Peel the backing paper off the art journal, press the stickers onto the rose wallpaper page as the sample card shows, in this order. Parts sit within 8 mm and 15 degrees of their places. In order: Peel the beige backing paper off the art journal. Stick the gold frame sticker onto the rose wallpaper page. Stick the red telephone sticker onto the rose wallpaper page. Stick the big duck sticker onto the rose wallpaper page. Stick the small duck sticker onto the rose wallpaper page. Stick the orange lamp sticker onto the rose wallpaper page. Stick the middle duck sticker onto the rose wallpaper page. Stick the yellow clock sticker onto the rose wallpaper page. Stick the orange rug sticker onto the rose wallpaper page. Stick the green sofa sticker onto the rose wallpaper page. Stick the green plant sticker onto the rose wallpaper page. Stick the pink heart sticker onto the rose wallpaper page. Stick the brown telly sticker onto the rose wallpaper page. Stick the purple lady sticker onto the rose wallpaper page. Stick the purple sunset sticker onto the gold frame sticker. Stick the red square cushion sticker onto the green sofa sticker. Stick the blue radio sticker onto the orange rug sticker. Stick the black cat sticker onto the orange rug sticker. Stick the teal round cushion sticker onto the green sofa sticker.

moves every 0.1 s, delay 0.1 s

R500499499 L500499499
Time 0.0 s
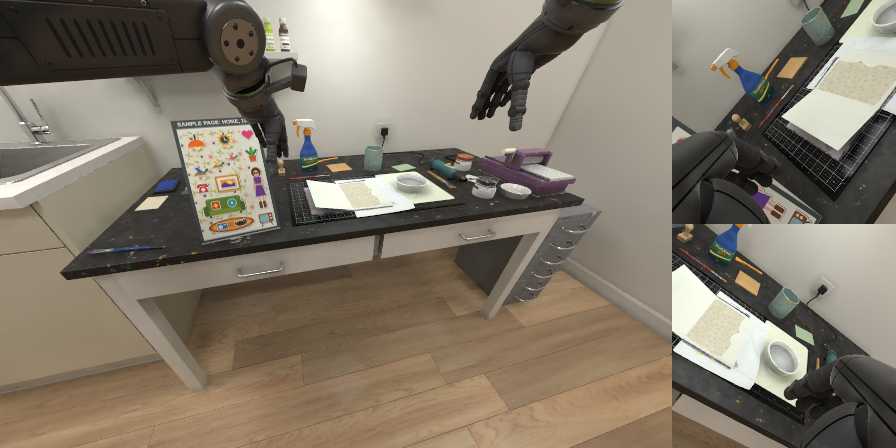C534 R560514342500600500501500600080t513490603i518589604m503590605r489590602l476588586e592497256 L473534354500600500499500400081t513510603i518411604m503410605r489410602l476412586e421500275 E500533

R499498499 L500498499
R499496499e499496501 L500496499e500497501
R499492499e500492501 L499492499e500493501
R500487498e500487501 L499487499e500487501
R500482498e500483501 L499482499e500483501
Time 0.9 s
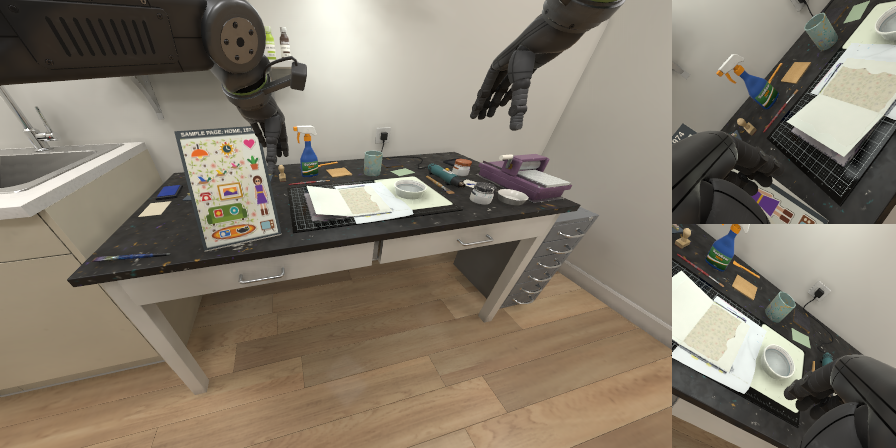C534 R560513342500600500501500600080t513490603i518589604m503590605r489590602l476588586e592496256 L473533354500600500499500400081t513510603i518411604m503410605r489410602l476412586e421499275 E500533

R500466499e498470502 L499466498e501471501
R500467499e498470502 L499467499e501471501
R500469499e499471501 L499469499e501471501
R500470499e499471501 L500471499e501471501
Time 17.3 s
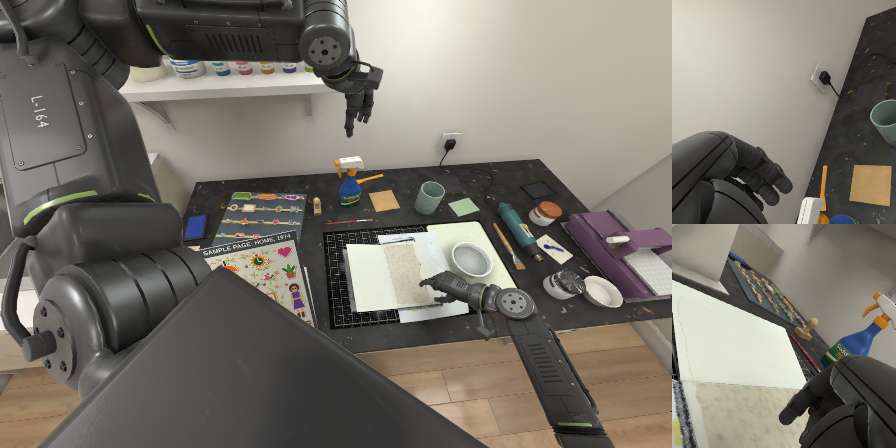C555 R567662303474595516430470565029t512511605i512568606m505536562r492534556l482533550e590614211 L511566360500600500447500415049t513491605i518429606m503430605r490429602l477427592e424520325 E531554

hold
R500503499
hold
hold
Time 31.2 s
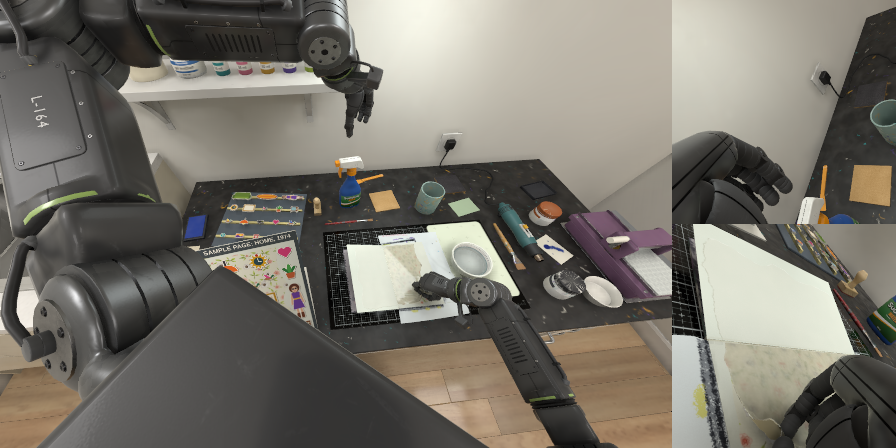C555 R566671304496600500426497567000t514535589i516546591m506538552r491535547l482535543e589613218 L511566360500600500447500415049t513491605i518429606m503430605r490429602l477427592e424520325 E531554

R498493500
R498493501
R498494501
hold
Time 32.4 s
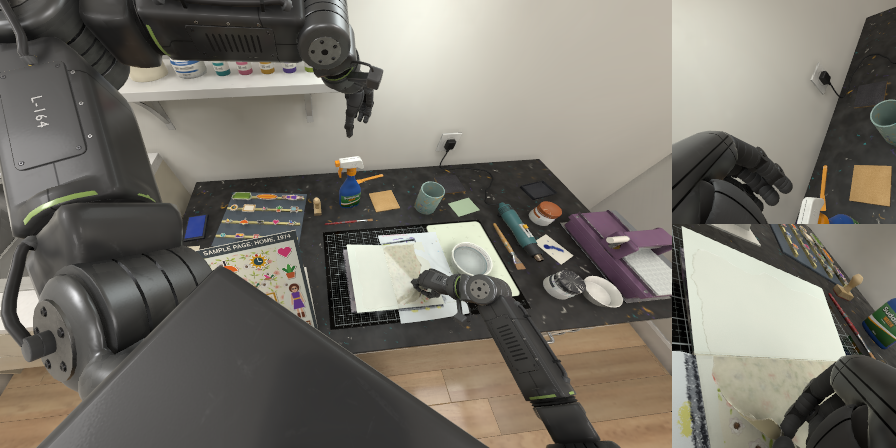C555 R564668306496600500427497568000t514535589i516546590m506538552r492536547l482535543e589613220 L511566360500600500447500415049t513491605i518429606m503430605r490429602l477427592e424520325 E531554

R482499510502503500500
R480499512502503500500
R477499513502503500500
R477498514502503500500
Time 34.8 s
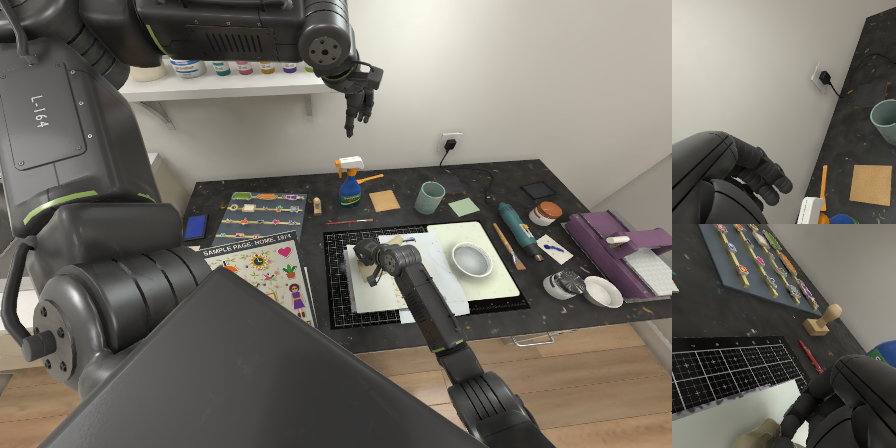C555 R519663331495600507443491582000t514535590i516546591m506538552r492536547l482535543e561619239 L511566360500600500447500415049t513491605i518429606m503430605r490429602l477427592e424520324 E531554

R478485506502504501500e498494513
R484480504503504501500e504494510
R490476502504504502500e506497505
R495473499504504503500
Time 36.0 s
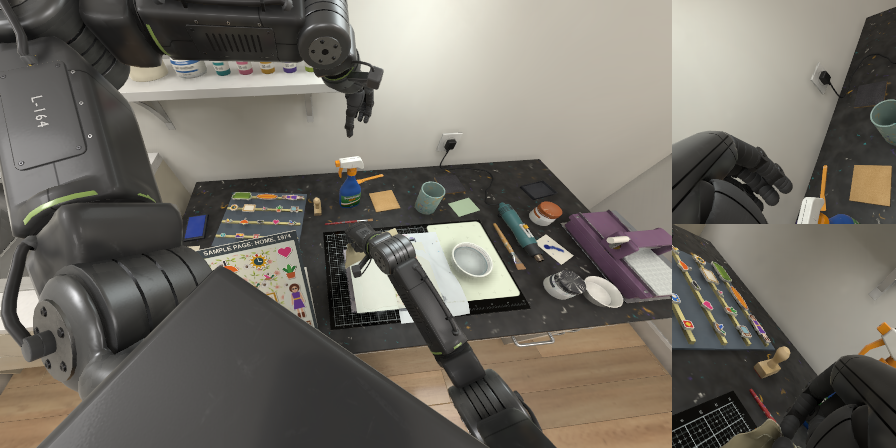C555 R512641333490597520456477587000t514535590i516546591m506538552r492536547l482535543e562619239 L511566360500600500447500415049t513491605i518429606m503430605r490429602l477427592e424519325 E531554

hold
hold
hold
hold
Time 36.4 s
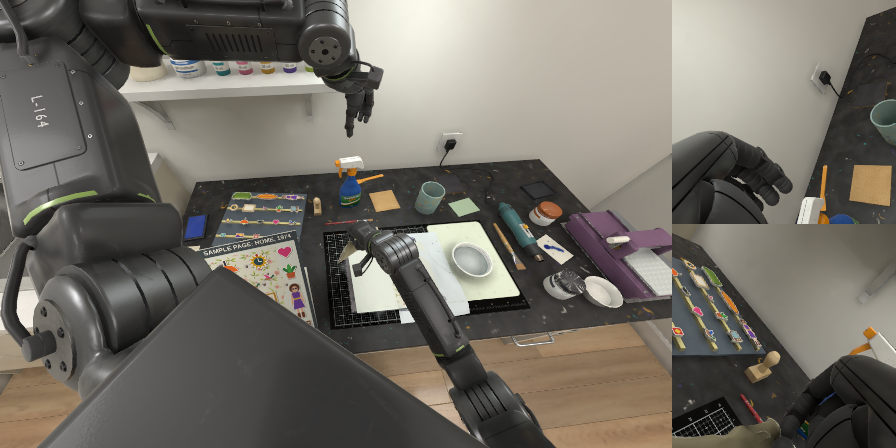C555 R513639332489597521457476587000t514535590i516546591m506538552r492536547l482535543e562619239 L511566360500600500447500415049t513491605i518429606m503430605r490429602l477427592e424520325 E531554

hold
hold
hold
hold
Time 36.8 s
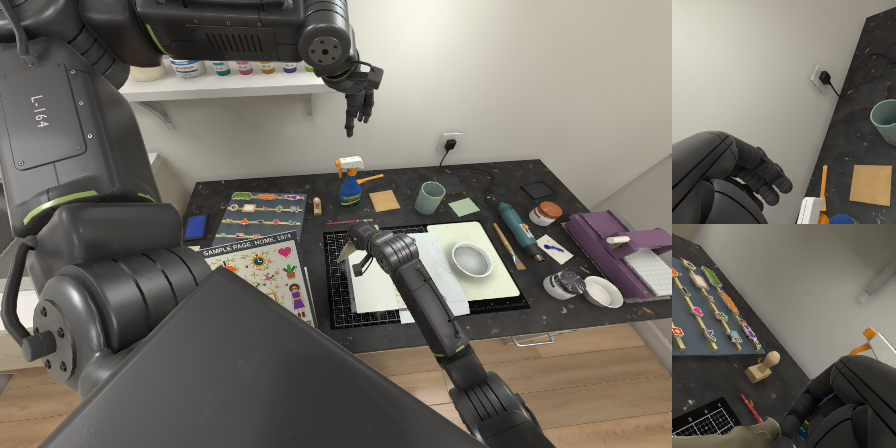C555 R513639332489597521457476587000t514535590i516546591m506538552r492536547l482535543e562619239 L511566360500600500447500415049t513491605i518429606m503430605r490429602l477427592e424519325 E531554

hold
hold
hold
hold
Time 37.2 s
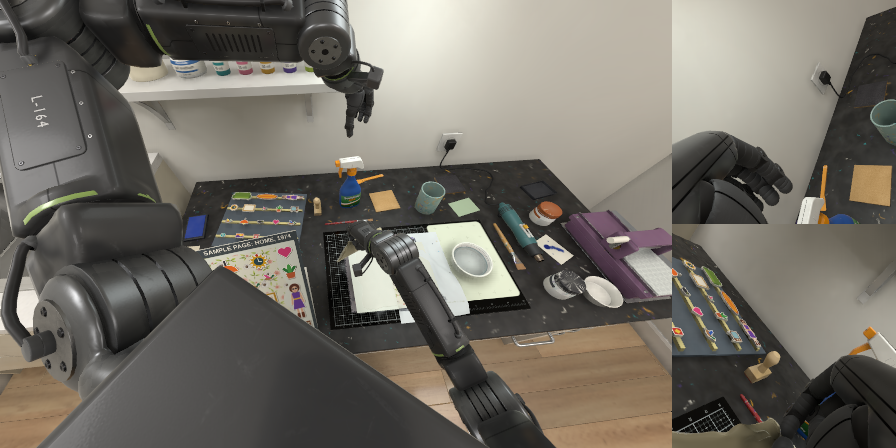C555 R513639332489597521457476587000t514535590i516546591m506538552r492536547l482535543e562619239 L511566360500600500447500415049t513491605i518429606m503430605r490429602l477427592e424519324 E531554

hold
hold
hold
hold
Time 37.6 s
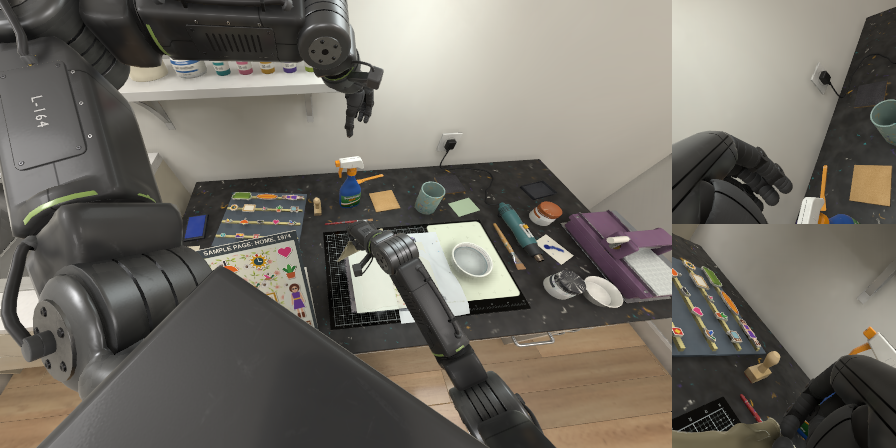C555 R513639332489597521457476587000t514535590i516546591m506538552r492536547l482535543e562619239 L511566360500600500447500415049t513491605i518429606m503430605r490429602l477427592e424519324 E531554

hold
hold
hold
hold
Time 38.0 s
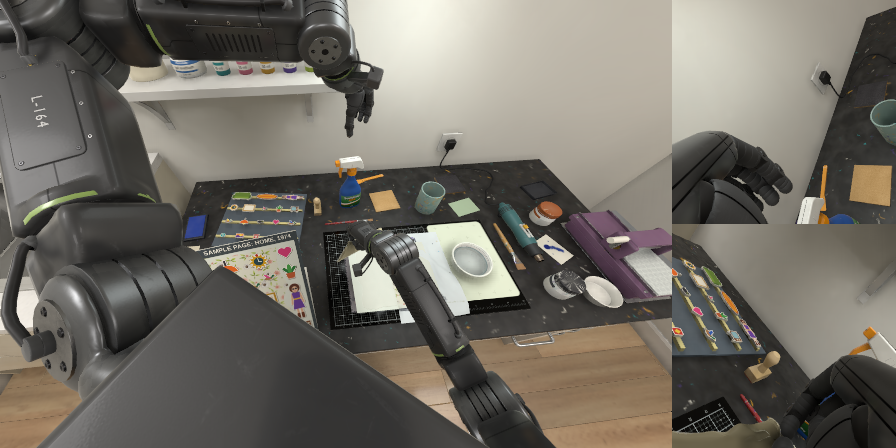C555 R513639332489597521457476587000t514535590i516546591m506538552r492536547l482535543e562619239 L511566360500600500447500415049t513491605i518429606m503430605r490429602l477427592e424519324 E531554

hold
hold
R501499499
R504498498
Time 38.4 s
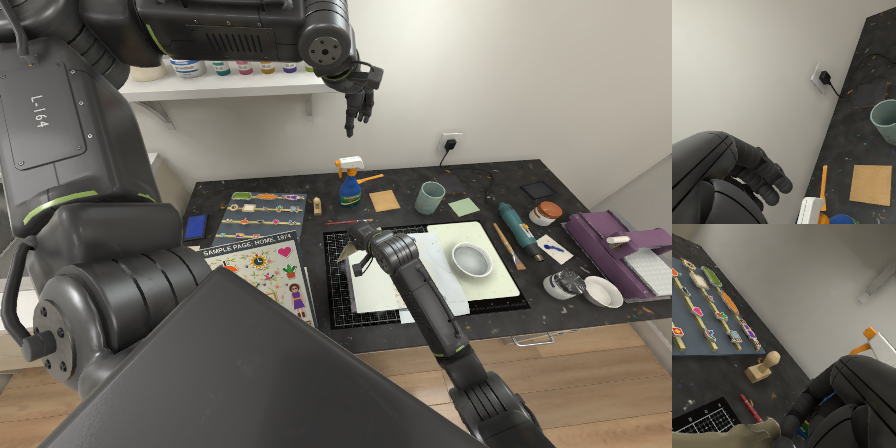C555 R513639332489597521457476587000t514535590i516546591m506538552r492536547l482535543e562619239 L511566360500600500447500415049t513491605i518429606m503430605r490429602l477427592e424519324 E531554

R509496497
R517493496500501500500
R525490495
R536488493501502500500
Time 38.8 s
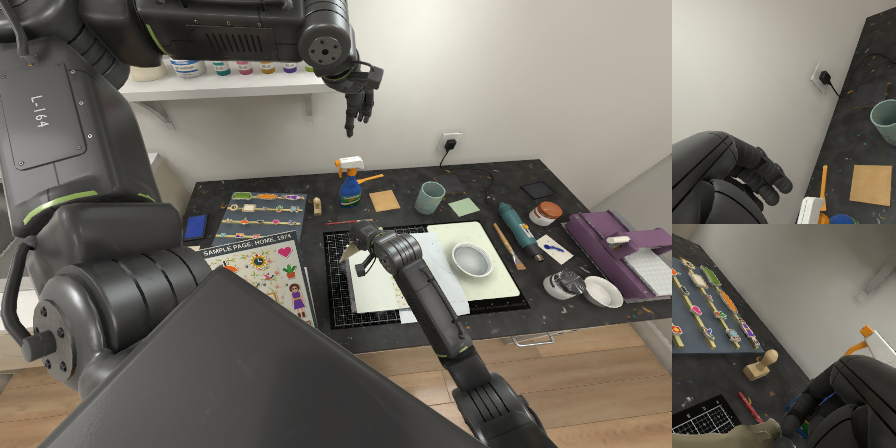C555 R516638332489597521458476587000t514535590i516546591m506538552r492536547l482535543e565618238 L511566360500600500447500415049t513491605i518429606m503430605r490429602l477427592e425519324 E531554

R545486491501503500500
R555487489
R563488488501503500500
R568490487501504500500
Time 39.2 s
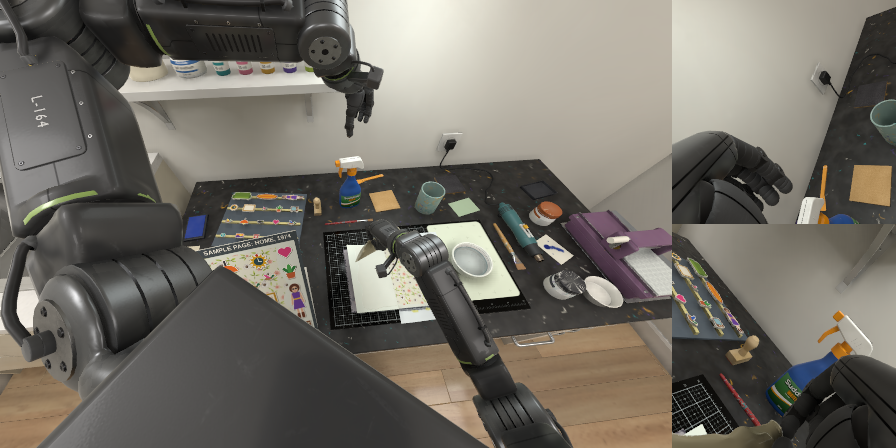C555 R528635330490597522460475588000t514535590i516546591m506538552r492536547l482535543e572618234 L511566360500600500447500415049t513491605i518429606m503430605r490429602l477427592e424520324 E531554

R571492486501505500500
R572495486501506500500
R572497486501505500500
R572498486501505501500
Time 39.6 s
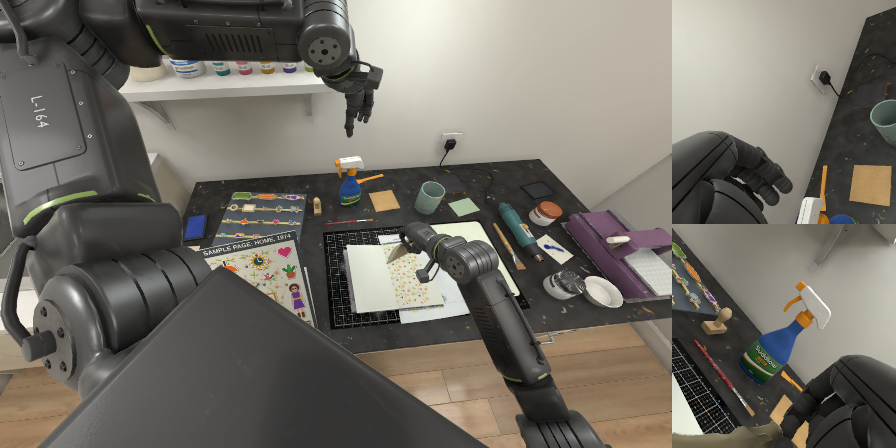C555 R552632326491597524465474590000t514535590i516546591m506538552r492536547l482535543e587613224 L511566360500600500447500415049t513491605i518429606m503430605r490429602l477427592e424520325 E531554

R573499486501505501500
R573499486501505500500
R573499486501505500500
R573499487501505500500
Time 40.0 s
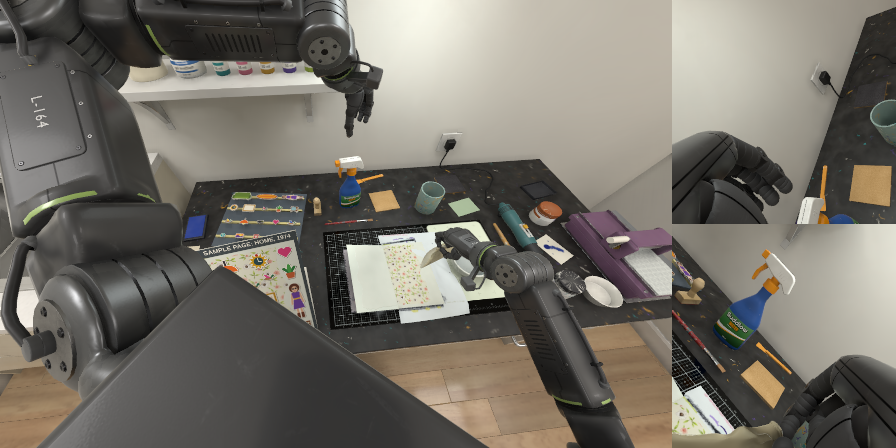C555 R575632321491596526470473591000t514535590i516546591m506538552r492536547l482535543e597608216 L511565360500600500447500415049t513491605i518429606m503430605r490429602l477427592e424520325 E531554

R572499487501505500500
R572499487501505500500
R572500486501505500500
R572503486502506500500
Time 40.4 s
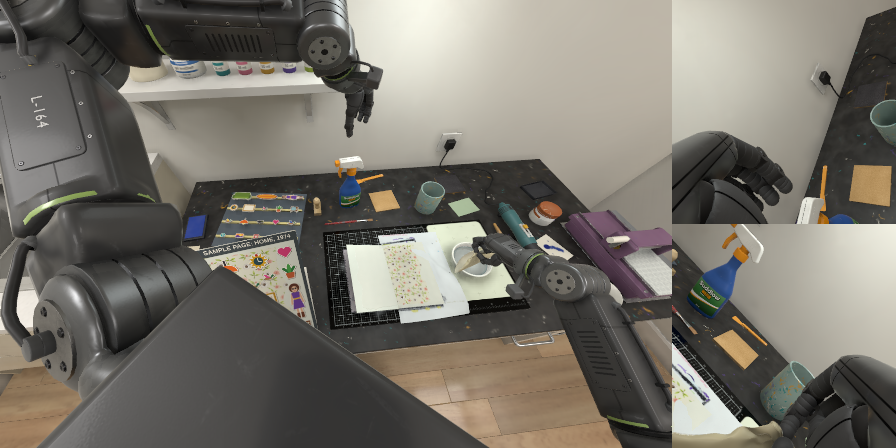C555 R598632318492596527474472593000t514535590i516546591m506538552r492536547l482535543e604602211 L511565360500600500447500415049t513491605i518429606m503430605r490429602l477427592e424520325 E531554

R569509485501506500500
R558524485
R544539485498503499500
R526551486497501499500
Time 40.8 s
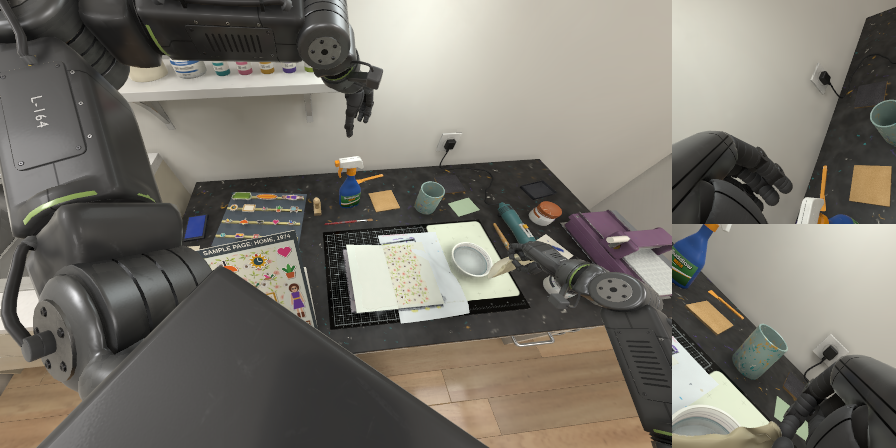C555 R619636313493596528479471593000t514535590i516546591m506538552r492536547l482535543e605600210 L511565360500600500447500415049t513491605i518429606m503430605r490429602l477427592e424520325 E531554

R513556487496501498500
R503555488495500498500
R498550488494500498500
R496543488494500498500
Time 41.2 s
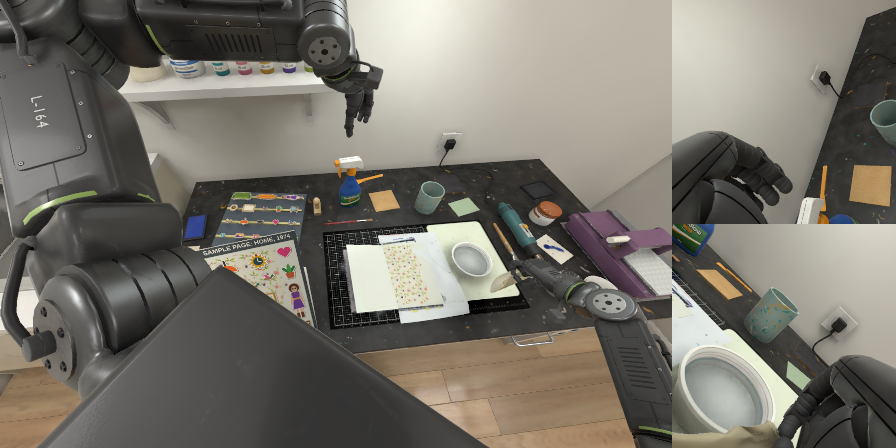C555 R624651310494597525480474595000t514535590i516546591m506538552r492536547l482535543e602603211 L511565360500600500447500415049t513491605i518429606m503430605r490429602l477427592e424520325 E531554

R495537489494500498500
R496530490494500498500
R496524492495501499500
R497518494496501499500
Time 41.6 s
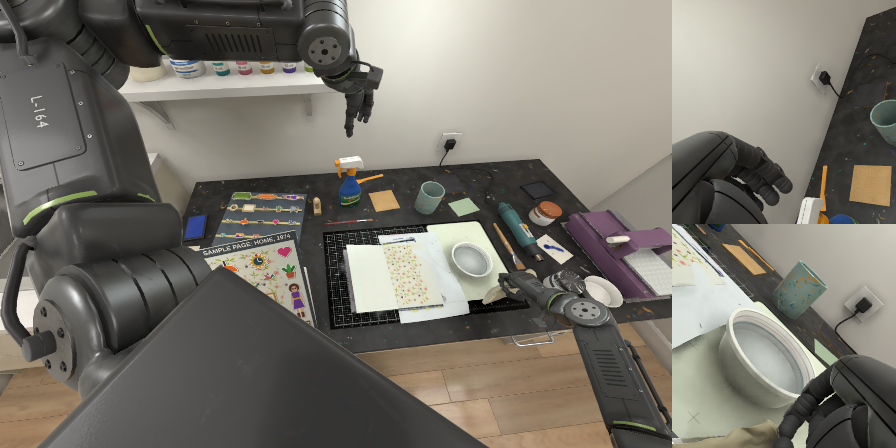C555 R623665306496598518479482596000t514535590i516546591m506538552r492536547l482535543e599606213 L511565360500600500447500415049t513491605i518429606m503430605r490429602l477427592e424520325 E531554

R497513495
hold
hold
hold
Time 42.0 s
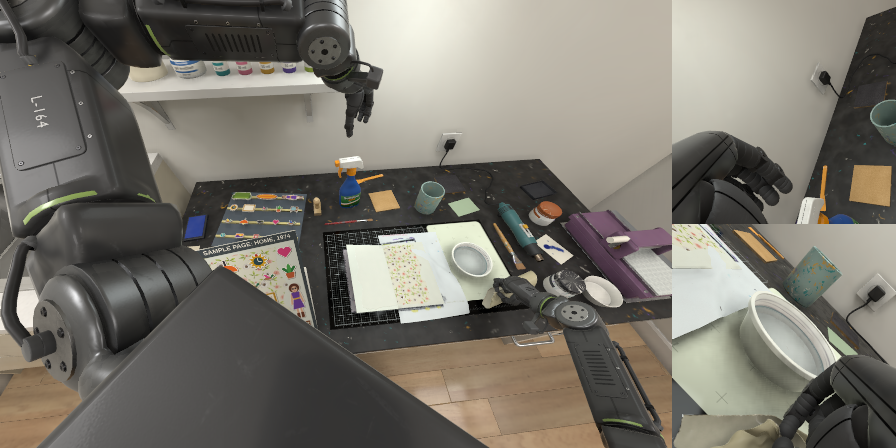C555 R622670305497599515480484597000t514535590i516546591m506538552r492536547l482535543e598607213 L511565360500600500447500415049t513491605i518429606m503430605r490429602l477427592e424520325 E531554

hold
Ri501495497
Rt501500499i500500499m500499502r500500501l500500501
Rt500490502i499510500m500499505r500499503l500499503
Rt500483501i498517501m500498507r500498507l501497505
Rt499483502i498516501m500500505r500499504l501498505
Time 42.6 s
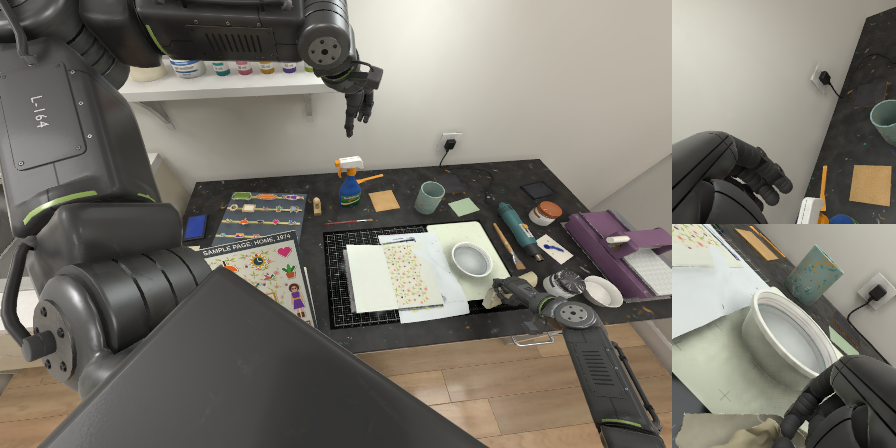C555 R622670304497599515480485597001t514530590i515551591m506537556r492535549l482534545e598607213 L511565360500600500447500415049t513491605i518429606m503430605r490429602l477427592e424520325 E531554

Rt499488501m500500505
Rt499495500r500500502l500500502
Rt500498499
Rl500500501
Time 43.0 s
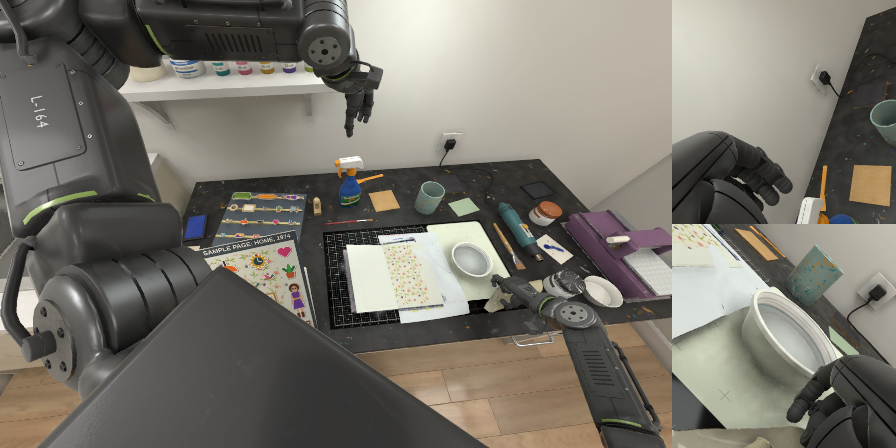C555 R622670304497599515480485597022t514516590i514563592m506537562r492534554l482533550e598607214 L511565360500600500447500415049t513491605i518429606m503430605r490429602l477427592e424520325 E531554

Rr500500502
R500498499r500500501
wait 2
R499497499
R499495499
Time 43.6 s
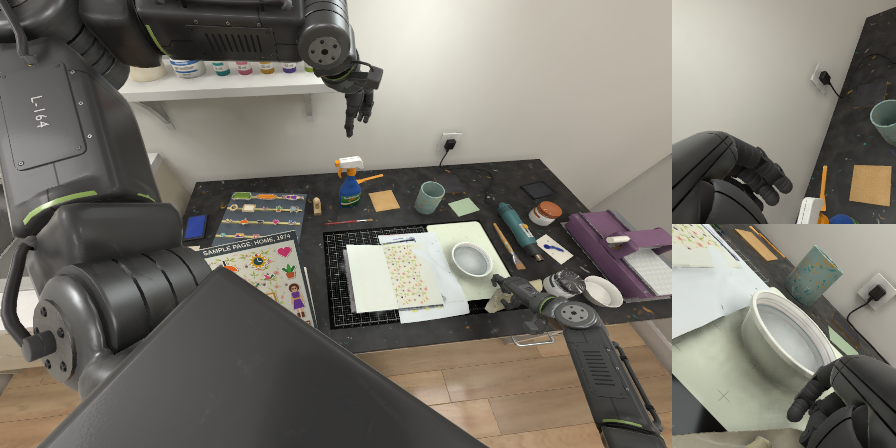C555 R622669304497599515480485597022t514515590i514563592m506537562r492534555l482533550e599607213 L511565360500600500447500415049t513491605i518429606m503430605r490429602l477427592e424520325 E531554

R499491499
R499485499
R499473498
R500462495
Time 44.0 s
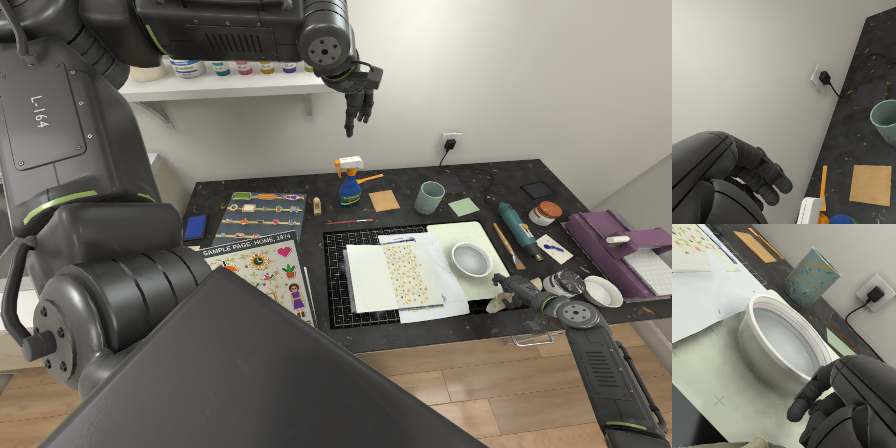C555 R622667304497599515480485597022t514515590i514563592m506537562r492534555l482533550e599606212 L511565360500600500447500415049t513491605i518429606m503430605r490429602l477427592e424520325 E531554

R500451485
R500445473
R500445460502506500500
R500447451504513501500
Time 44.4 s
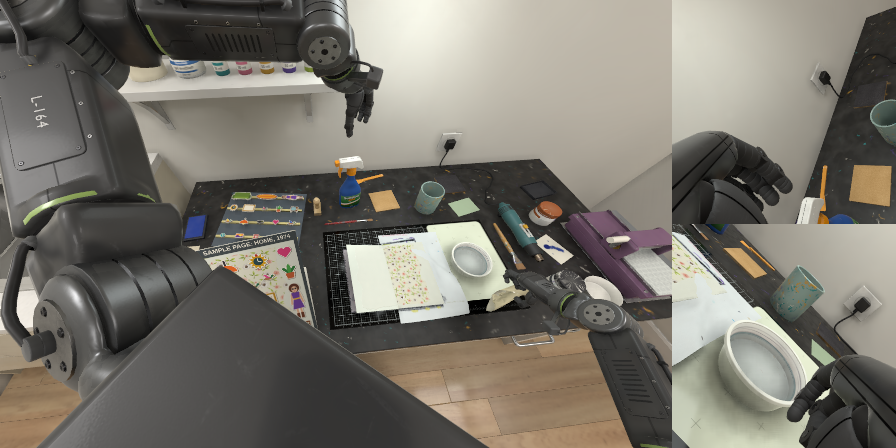C555 R623651299498599515480485597022t514515590i514563592m506537562r492534555l482533550e605599200 L511566360500600500447500415049t513491605i518429606m503430605r490429602l477427592e424520324 E531554

R500451444505517501500
R499455441506517501500
R498462446505514501500
R498469454504511501500e508438452
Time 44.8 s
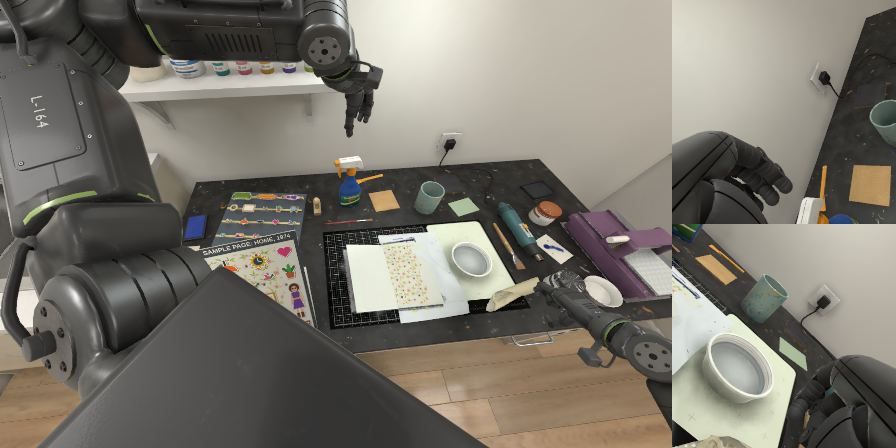C555 R623638285501598520496480598022t514515590i514563592m506537562r492534555l482533550e607590182 L511565360500600500447500415049t513491605i518429606m503430605r490429602l477427592e424520325 E531554

R498474461503509501500e508436464
R496475464503508501500e497454466
R495473462503509501500e477487460
R496471458504510500500
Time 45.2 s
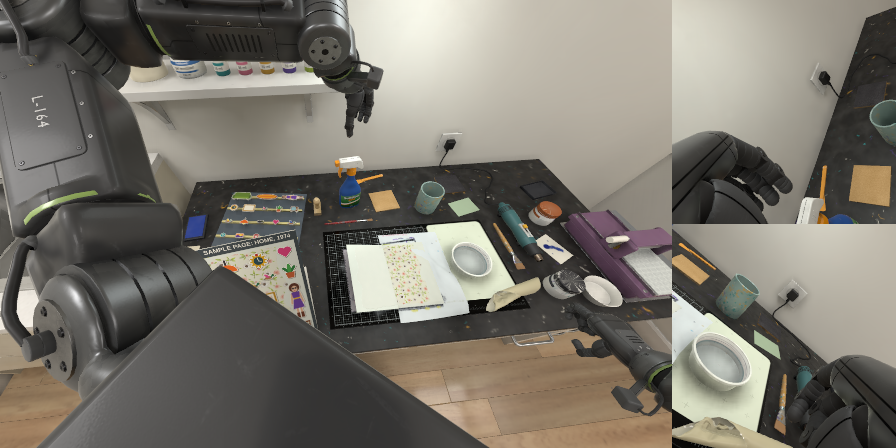C555 R623628270503597525509475596022t514515590i514563592m506537562r492534555l482533550e607571164 L511566360500600500447500415049t513491605i518429606m503430605r490429602l477427592e424520325 E531554

R500470453503511499500
R503471452503511499500e446526460
R503477459502509499500e452524470
R502483469501507500500e462522481
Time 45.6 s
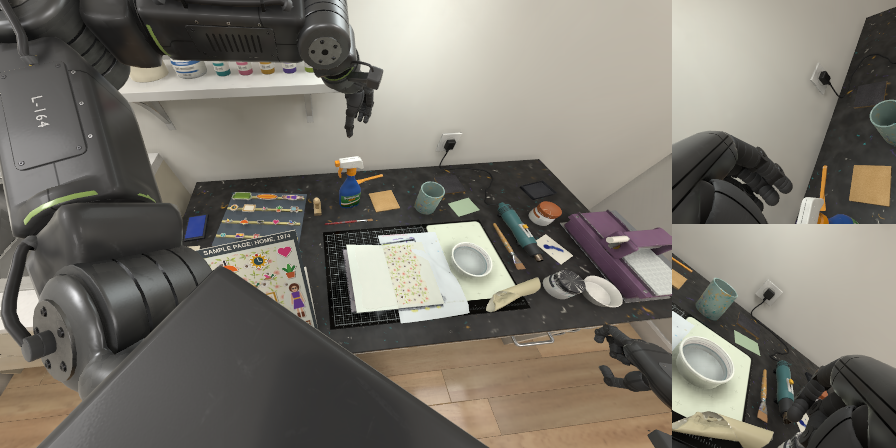C555 R622620259505596528518471594022t514515590i514563592m506537562r492534555l482533550e595576154 L511565360500600500447500415049t513491605i518429606m503430605r490429602l477427592e424520325 E531554

R501490480e475515490
R501495489500503500500e487508495
Re494504498
hold
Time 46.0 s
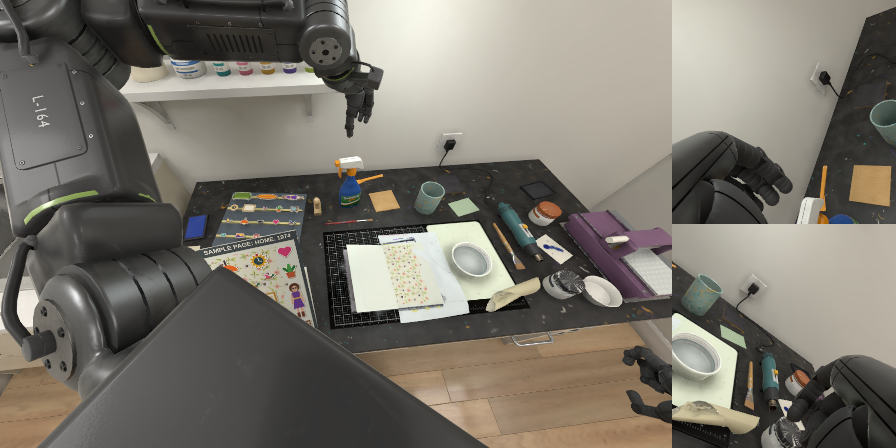C555 R623615251507596529524470593022t514515590i514563592m506537562r492534555l482533550e585582149 L511566360500600500447500415049t513491605i518429606m503430605r490429602l477427592e424520325 E531554

hold
R499499499
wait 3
R498499500
hold
hold
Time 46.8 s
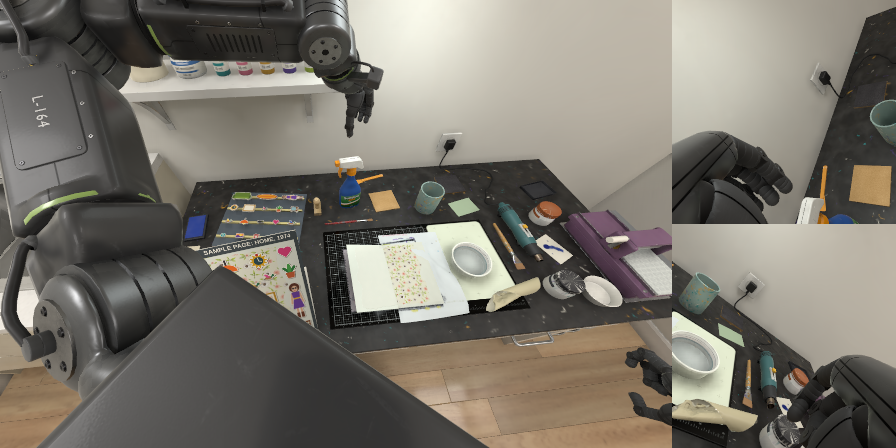C555 R623615251508595529524470592022t514515590i514563592m506537562r492534555l482533550e585583149 L511566360500600500447500415049t513491605i518429606m503430605r490429602l477427592e424520325 E531554

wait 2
Lt500502500i500498500m500502499
Lt499507500i498493500m500514493r500508499l500502500
Lt500513500i497487500m501528479r501527487l503522497
Lt500516499i496485499m501529466r502536466l506539481
